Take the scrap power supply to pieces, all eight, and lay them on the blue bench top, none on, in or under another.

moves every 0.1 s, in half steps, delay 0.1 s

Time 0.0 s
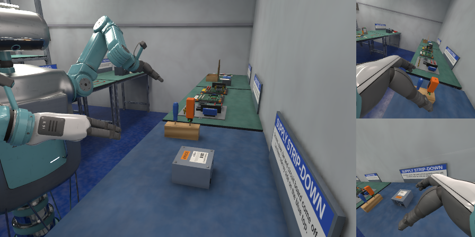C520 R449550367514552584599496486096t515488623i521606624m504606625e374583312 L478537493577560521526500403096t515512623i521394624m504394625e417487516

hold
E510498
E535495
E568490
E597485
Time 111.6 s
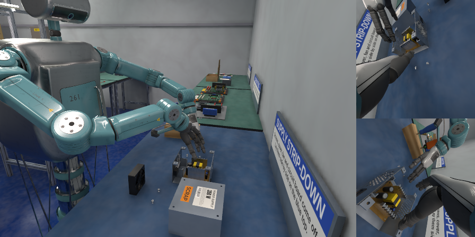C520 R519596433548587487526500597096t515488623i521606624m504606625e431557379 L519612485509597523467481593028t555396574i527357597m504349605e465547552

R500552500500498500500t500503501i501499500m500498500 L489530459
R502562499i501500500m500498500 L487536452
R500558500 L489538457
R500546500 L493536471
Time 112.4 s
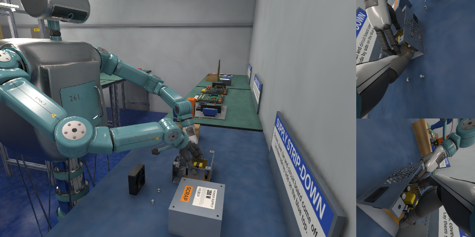C520 R519613433548587487525500597096t515492624i522602625m504602625e429563384 L516624473511597521467484593030t555396574i527357597m503346602e466554542

R504502499 L497540505m502500500
L497540505m503502502
L497534505m504502502
Li502503504m504503503
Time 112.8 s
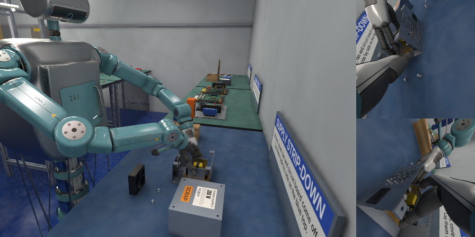C520 R519614433549587487525500597096t515492624i522602625m504602625e429563384 L517627472514598515466490594034t555396574i526353592m502342596e464556543

Lm504504504
Li502504505m504504505
Li502505506m504505505
Li502506507m505505505
R505502496 L495528504m505505504
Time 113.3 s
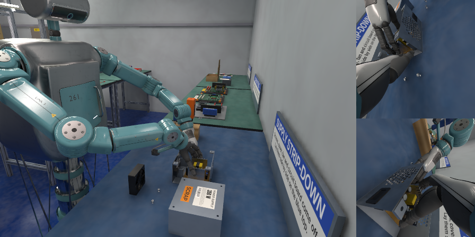C520 R519613433549587487525500597096t515492624i522602625m504602625e429563384 L517627472514598514466492594033t555396574i527354593m503342596e464557544

Li501506507
R506502498 Lm504504503
Lm504505504
Li502507508m504507507
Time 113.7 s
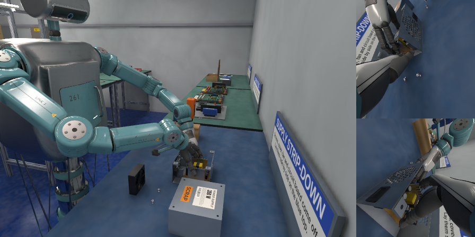C520 R520614433548587487525500597096t515492624i522602625m504602625e429563384 L517628472513598514466491594034t555396574i527353592m504342594e464557544

Li502507509m504507508
Rt500505500i500493500m500495500 Li502508509m504508509
Li502509510m504508510
Rt500505500i500494500m500495500 Li502510512
Rt500504500i500494500m500495500 Lm503508511
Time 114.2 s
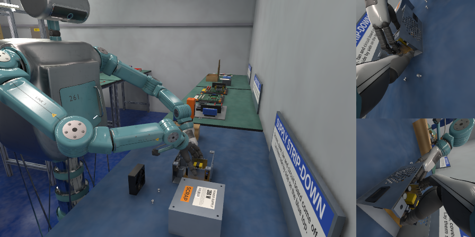C520 R520613433549587487525500597085t515497624i521595625m504597625e430562384 L517627472513598514466492594032t555396574i527354594m505344596e464557543

Rt500505500i500494500m500495500 Li502511512m503509511
Rt500505500i500494500m500495500 Li502512512
Rt500505500i500494500m500495500 Li502512512m503509510
Rt500499500i500499500m500495500 Li502510510m503509510
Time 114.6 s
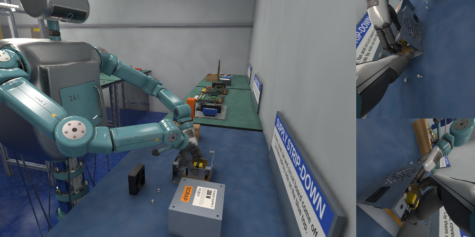C520 R519613433549587487525500597075t515501624i521590625m504591625e430563384 L517627472514598513466492594030t555396574i527356597m505345599e464556543

Rt500499500m500495500 Li502509509m503509510
Rt500519500i499487500m500495500 Lm503509511
Rt502542495i499474498m500489499
Rt504559485i499462493m500482497 Lm502510511
Rt504557486i499462493m500481497 Lm502511512
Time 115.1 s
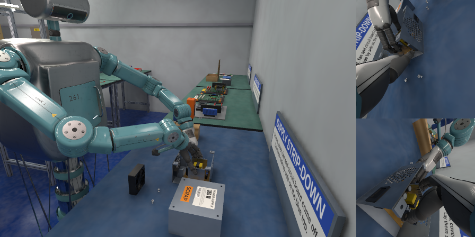C520 R519614433548587487525500597072t515503624i521589625m504590625e430563384 L517627472514598513466492594031t555396574i527356597m505345600e464556544

Rt504557484i499460492m500479496 Li501509509m502512512
Lm502512512
Lm502512513
hold
Lm502512513
Li502508508m502510511
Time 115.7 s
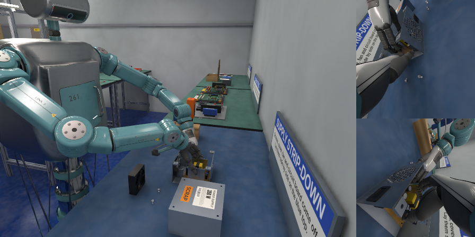C520 R519614433548587487525500597071t515503624i521589625m504590625e430563384 L517627471514598513466493594030t555396574i527357597m504345601e464556544

R504504501 Lm502511511
Lm502512512
Li502508507
Lm502511511
Lm502512512
R504502501
R504498501 Lm502513512
R504492501 Lm502513513
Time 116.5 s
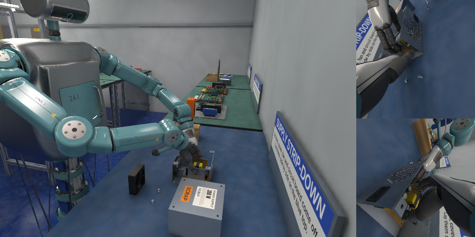C520 R519613433548587487525500597071t515503624i521589625m504590625e430562384 L517627471514598513466493594030t555396574i527358597m504346601e464557544

R504486501 Lm502514513
R503482503 Li501507508
R503476503
R503472501501500497500
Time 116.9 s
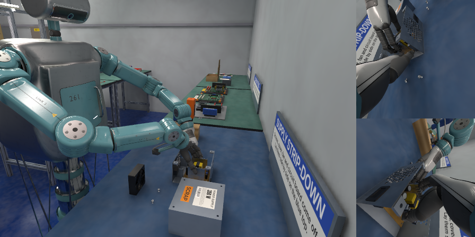C520 R520613433548587487525501597071t516503624i522589625m505590625e430562384 L517627471514598512467493594029t555396574i527357597m505346601e464557544

Lm502514513
R504498499 Lm502514514
Li502507507
Lm502515514
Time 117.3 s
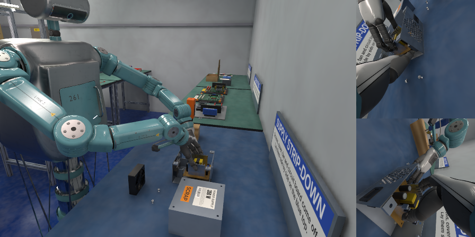C520 R520609433549586487525500597071t516504624i521589625m504590625e430561383 L517627471514598513467493594029t555396574i526357598m504346601e464556544

Li502506506m502515514
hold
R502502499
Lm503514514
R501502497 Li502505505
Lm503515514
hold
